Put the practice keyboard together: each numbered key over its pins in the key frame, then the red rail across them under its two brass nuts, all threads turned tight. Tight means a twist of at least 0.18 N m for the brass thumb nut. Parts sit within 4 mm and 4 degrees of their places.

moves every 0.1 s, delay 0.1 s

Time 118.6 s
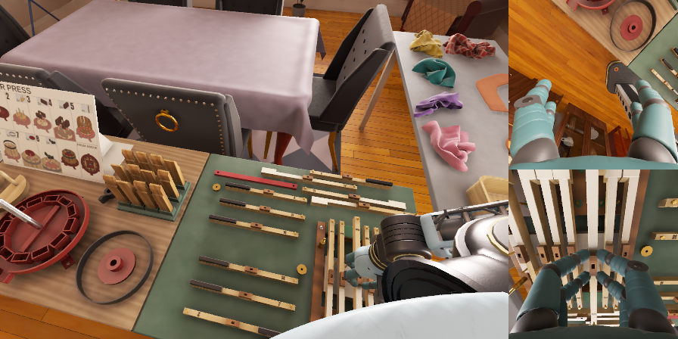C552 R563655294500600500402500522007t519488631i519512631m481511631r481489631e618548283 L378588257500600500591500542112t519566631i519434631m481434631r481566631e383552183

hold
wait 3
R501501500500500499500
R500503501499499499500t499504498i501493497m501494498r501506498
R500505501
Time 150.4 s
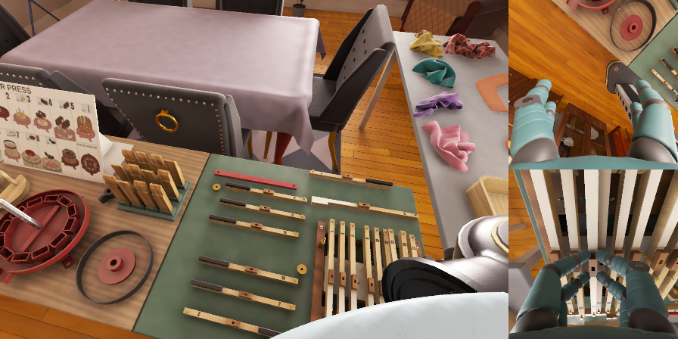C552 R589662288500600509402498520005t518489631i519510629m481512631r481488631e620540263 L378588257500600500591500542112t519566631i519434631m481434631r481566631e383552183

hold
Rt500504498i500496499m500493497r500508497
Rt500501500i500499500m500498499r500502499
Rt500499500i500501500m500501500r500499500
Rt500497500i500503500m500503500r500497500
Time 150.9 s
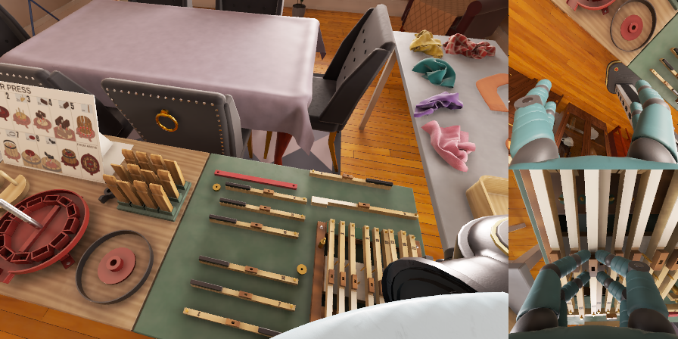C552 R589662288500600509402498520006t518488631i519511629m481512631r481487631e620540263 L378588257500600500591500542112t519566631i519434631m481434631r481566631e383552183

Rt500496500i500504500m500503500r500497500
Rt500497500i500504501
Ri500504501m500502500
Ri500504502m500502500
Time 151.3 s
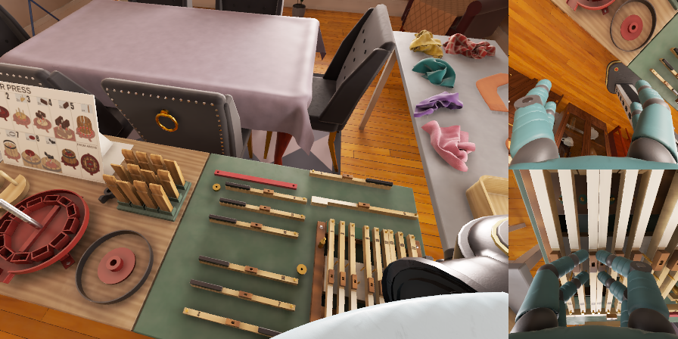C552 R589662288500600509402498520010t518485631i519512628m481515631r481485631e620540263 L378588257500600500591500542112t519566631i519434631m481434631r481566631e383552183

Ri500505502m500502500
R501496500
R501492500i500506502e499491500
R501488503t500499500i500504502e498487503
R499487508500501500500i500500501e498487506
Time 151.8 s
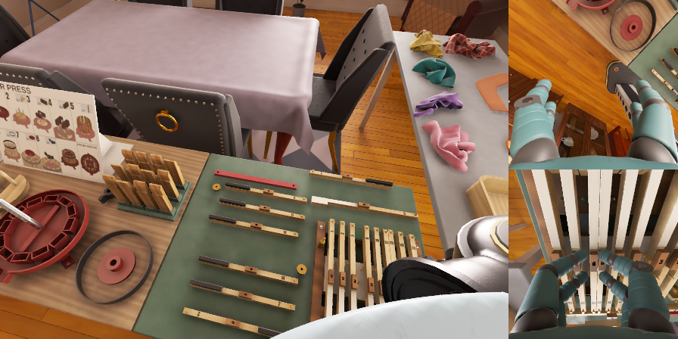C552 R589660288500600509402498520015t518485631i519516630m481516631r481484631e620538263 L378588257500600500591500542112t519566631i519434631m481434631r481566631e383552183

R499491522500507500500r500499500e499494512
R499495535500515500500t500499500i500499500
R499499548499525501500
R499500553499532502500i500501500
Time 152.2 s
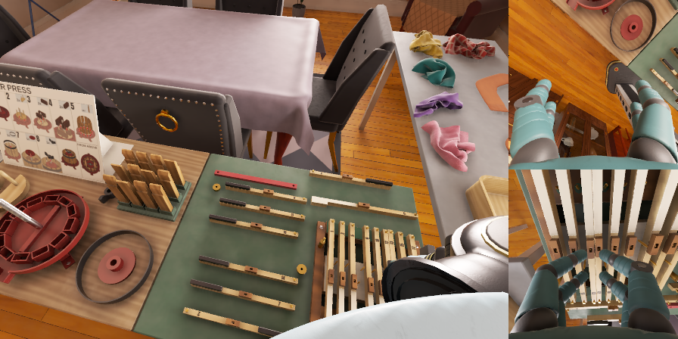C551 R589657298501600508406498534016t518484631i519516630m481516631r481484631e619537268 L378588257500600500591500542112t519566631i519434631m481434631r481566631e383552183

R499500554499537502500
R499499553499539502500i500501501
R499499550499540502500
R499499548499541502500
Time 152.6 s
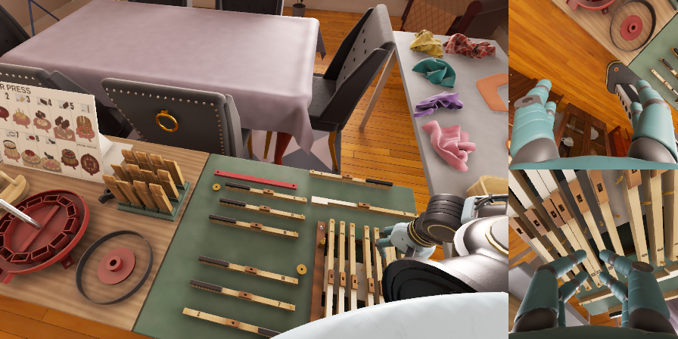C552 R589657314502600506427497568017t518483631i519517631m481516631r481484631e619543276 L378588257500600500591500542112t519566631i519434631m481434631r481566631e383552183

R498499547499541502500
R499499548499541502500
R499500549498540502500
R499502550498539502500
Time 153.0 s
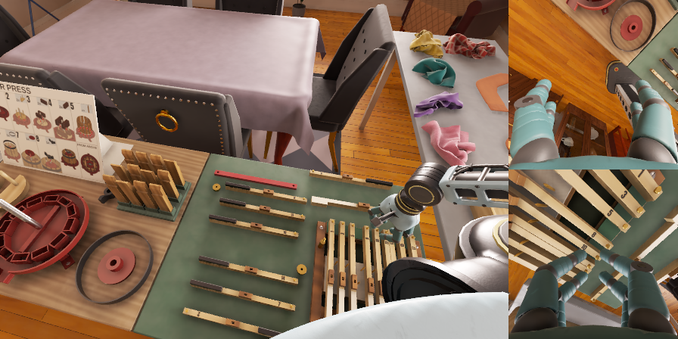C552 R588657331502600503468498595017t518483631i519517631m481517631r481484631e617549286 L378588257500600500591500542112t519566631i519434631m481434631r481566631e383552183

R499505549499535501500
R499509545500530501500
R499514536500523500500
R500518526500516500500
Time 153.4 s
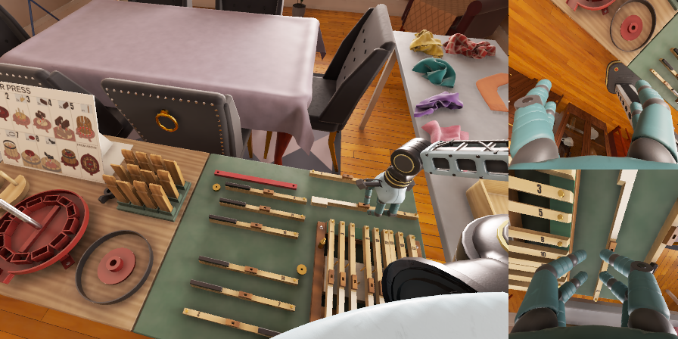C552 R587660349500600500511500599017t518483631i519517631m481517631r481484631e611554297 L378588256500600500591500542112t519566631i519434631m481434631r481566631e383552182

R500518514500509500500
R501515506501504500500
R501509501
hold
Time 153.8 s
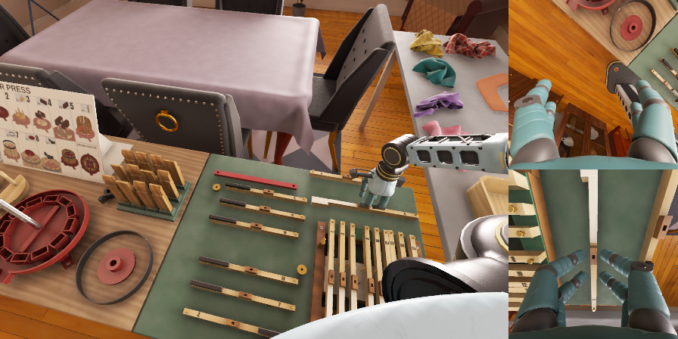C552 R587665353500600500520500598017t518483631i519517631m481517631r481484631e608558301 L378588256500600500591500542112t519566631i519434631m481434631r481566631e383552182

hold
hold
hold
R499505499
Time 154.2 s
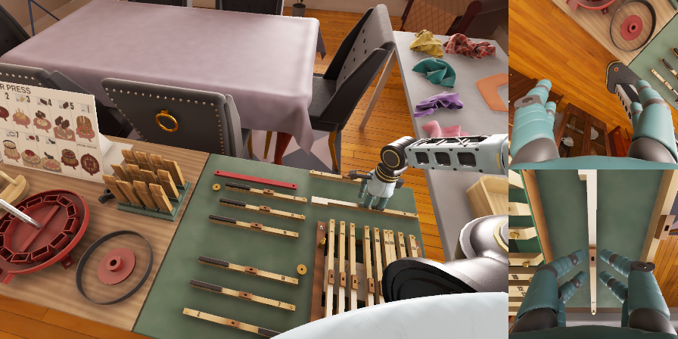C552 R587666353500600500519500598017t518483631i519517631m481517631r481484631e608558301 L378588256500600500591500542112t519566631i519434631m481434631r481566631e383552182

R499511498
R499515498
R499514499t500504500i500495500m500496500r500505500e493504508
R500510499e494502507
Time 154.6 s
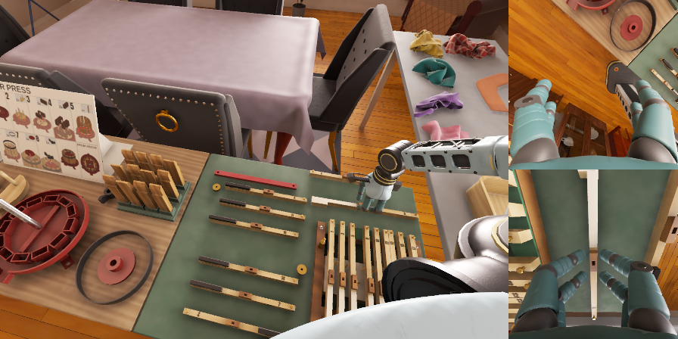C552 R587670352500600500520500598016t518484631i519516631m481516631r481484631e606560303 L378588256500600500591500542112t519566631i519434631m481434631r481566631e383552182

R500505499t500504500i500494500
R501502499t500504500i500494500m500496500r500505500
Rt500504500i500499500m500496500r500501500
R500500499t500501500i500498499m500499500
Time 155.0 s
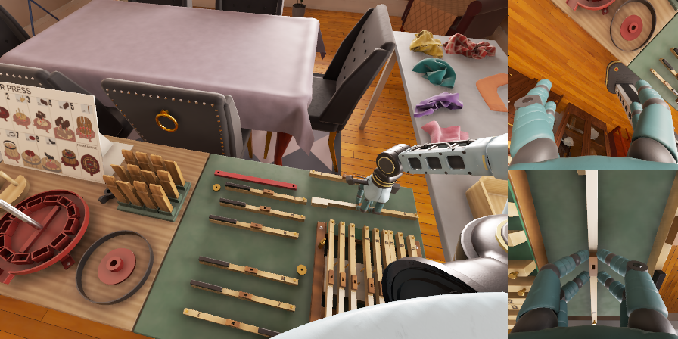C552 R587672352500600500519500598008t518488631i519512632m481513631r481488631e605560305 L378588256500600500591500542112t519566631i519434631m481434631r481566631e383552182

Rt500503499i500492497m500495498r500506498
Rt500506497i500487495m500490496r500511496
R500499499i500488495m500491496
R500492499
R500482499500499500500r500509496
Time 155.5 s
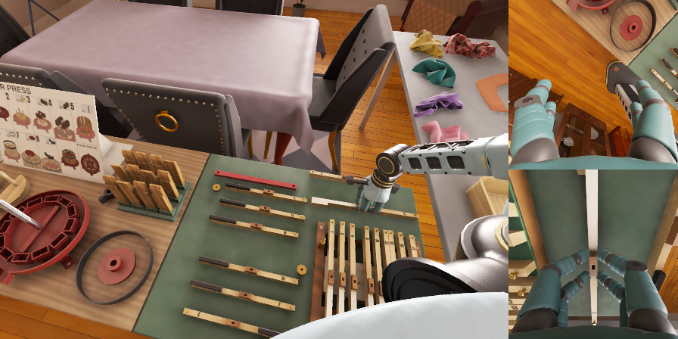C552 R587672352500600500519500598007t518488631i519511631m481512631r481489631e606560304 L378588256500600500591500542112t519566631i519434631m481434631r481566631e383552182

R500469497500495500500
R498459492500488500500i500490496
R494453481500478500500
R490454471500470500500
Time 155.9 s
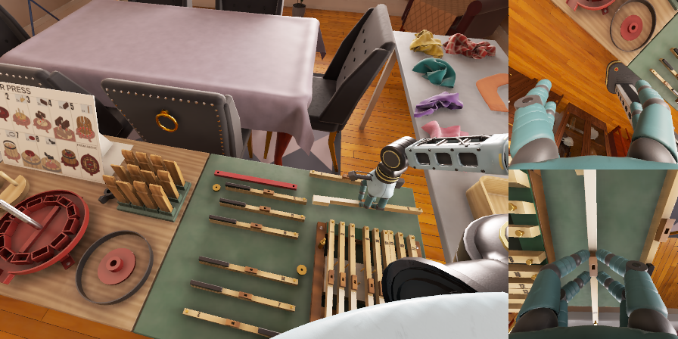C552 R587662351500600501511499599007t518488631i519511631m481512631r481489631e611555297 L378588256500600500591500542112t519566631i519434631m481434631r481566631e383552182

R486464460499465500500
R484477453499462500500e515488466
R482489450499460500500e512492471
R482496449499460500500
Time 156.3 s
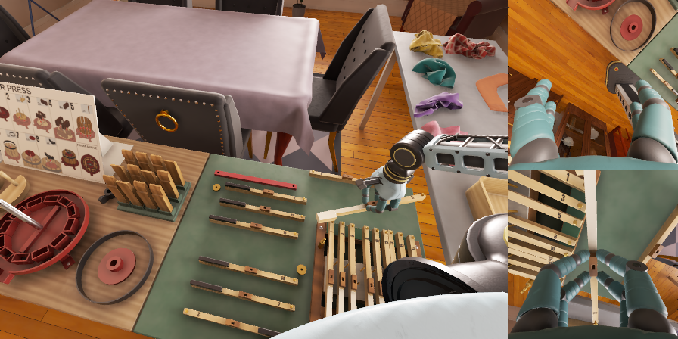C552 R582650338501600501471499596007t518488631i519511631m481512631r481489631e617549285 L378588256500600500591500542112t519566631i519434631m481434631r481566631e383552183

R482498449499459501500
R482500448499460501500
R482500448499460501500
R482500447499461500500
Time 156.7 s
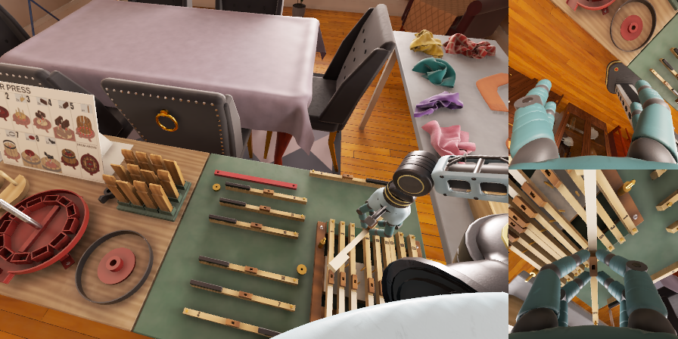C552 R575649319500600501426500567007t518488631i519511631m481512631r481489631e619546278 L378588257500600500591500542112t519566631i519434631m481434631r481566631e383552183

R484501450499463500500e501494489
R485503455499467500500
R487507462499474500500
R490511467499481500500
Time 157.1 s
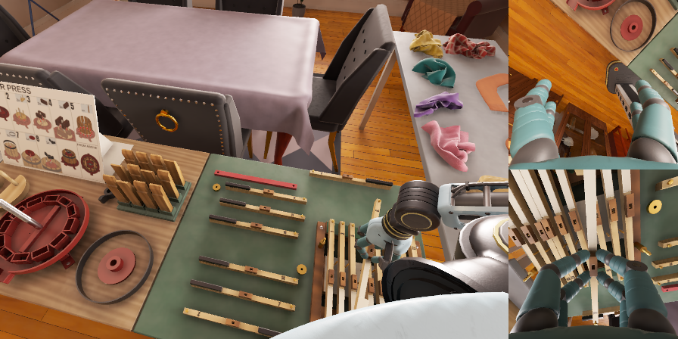C552 R571650305501600501406500535007t518488631i519511631m481512631r481489631e619544276 L378588257500600500591500542112t519566631i519434631m481434631r481566631e383552183

R491512473500489501500
R492511478500494501500
R494509484
R496506489
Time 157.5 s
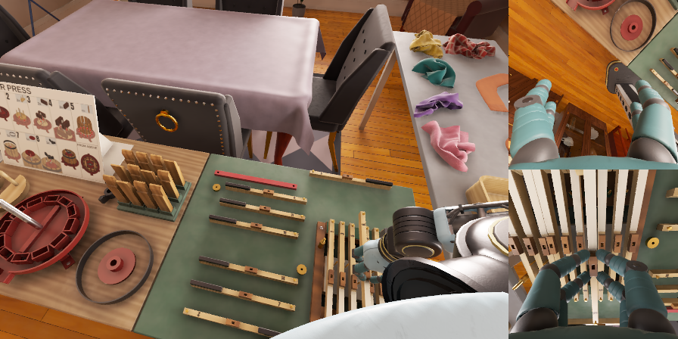C552 R567654295500600501402500522007t518488631i519511631m481512631r481489631e619545279 L378588257500600500591500542112t519566631i519434631m481434631r481566631e383552183

R498503494
hold
hold
hold
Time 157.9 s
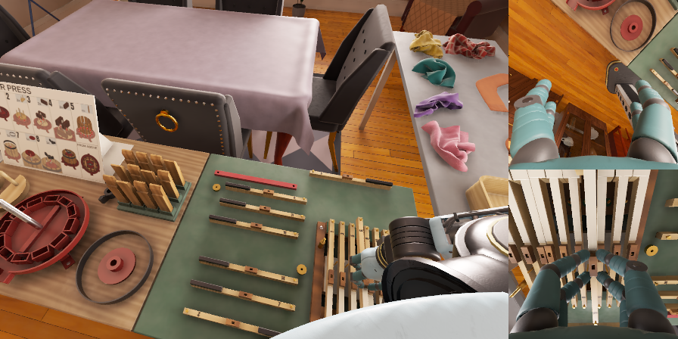C552 R567655293500600500402500522007t518488631i519511631m481512631r481489631e619546279 L378588257500600500591500542112t519566631i519434631m481434631r481566631e383552183

hold
R500502499499501500500
R500504498499502501500
R500505498499502501500
R500506499
R500505499
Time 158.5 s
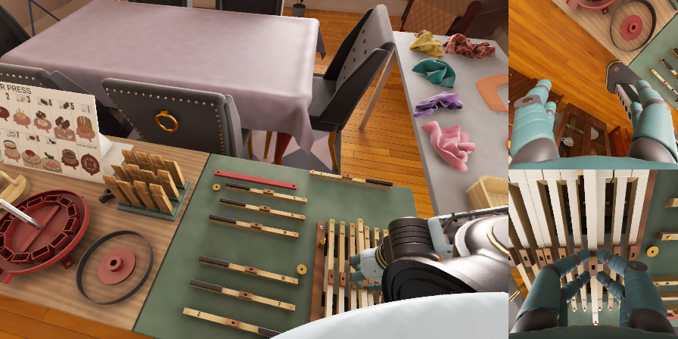C552 R566657293499600499403499524007t518488631i519511631m481512631r481489631e618547281 L378588257500600500591500542112t519566631i519434631m481434631r481566631e383552183

R500505500
hold
hold
hold
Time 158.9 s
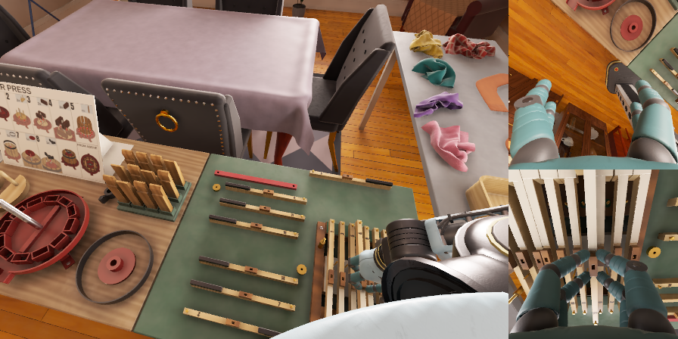C552 R566658293499600499403499523007t518488631i519511631m481512631r481489631e618548282 L378588257500600500591500542112t519566631i519434631m481434631r481566631e383552183

hold
R501502499
R501504500
R501506500
R500506499502500500500
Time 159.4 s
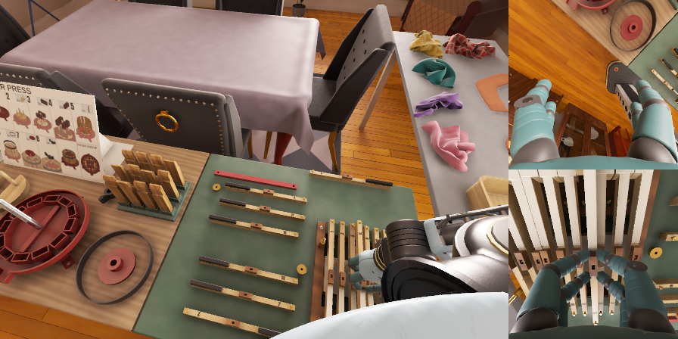C552 R566660293499600499403499524007t518488631i519511631m481512631r481489631e618548283 L378588257500600500591500542112t519566631i519434631m481434631r481566631e383552183

R500506498503500500500
R500506497504501499500
R500505497
R500504498503500499500
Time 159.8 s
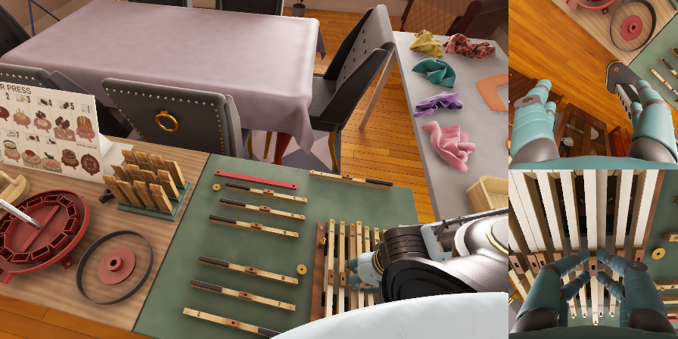C552 R566662293500600503403499524006t518488631i519511631m481512631r481489631e617550285 L378588257500600500591500542112t519566631i519434631m481434631r481566631e383552183

R501503498
hold
hold
Ri500492497
hold
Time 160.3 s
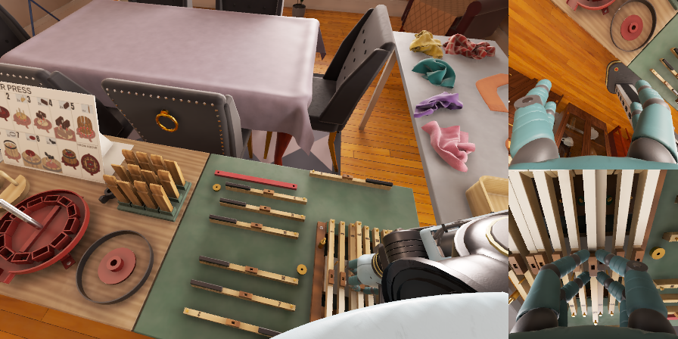C552 R566662293500600504403499524006t518488631i519511630m481512630r481489631e617550285 L378588257500600500591500542112t519566631i519434631m481434631r481566631e383552183

Rt500505498i500494498m500494497r500507497
Rt500502499i500498499m500498499r500502499
Rt500499500i500501500m500501500r500499500
Rt500497500i500503500m500503500r500497500
Rt500497500i500504501m500503500r500497500
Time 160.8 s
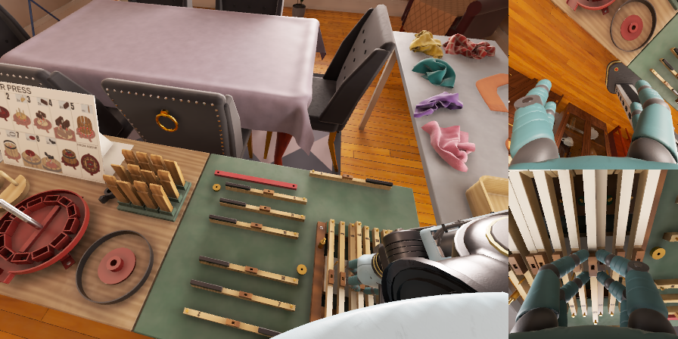C552 R566662293500600505403499524009t518486631i519511630m481513630r481487631e617550285 L378588257500600500591500542112t519566631i519434631m481434631r481566631e383552183

Rm500503500
Rm500501500
R501498499i500504502e499497502 Le499500500
R500494499i500505502
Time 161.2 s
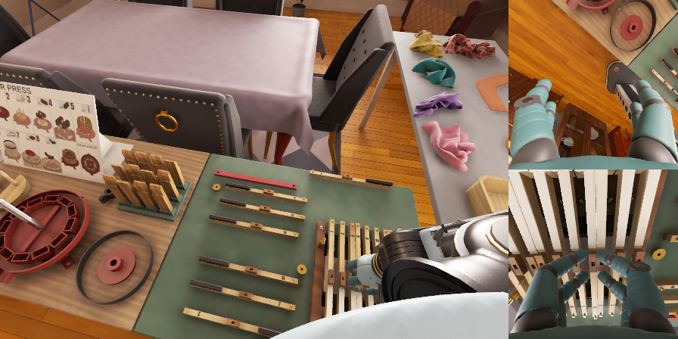C552 R566662293500600504403499524013t518484631i519513630m481515630r481485631e617550285 L378588257500600500591500542112t519566631i519434631m481434631r481566631e383552183

R493493498i500505502
R483495495500499500500m500501500r500499500
R468498492500494500500i500501500
R456499489500486500500
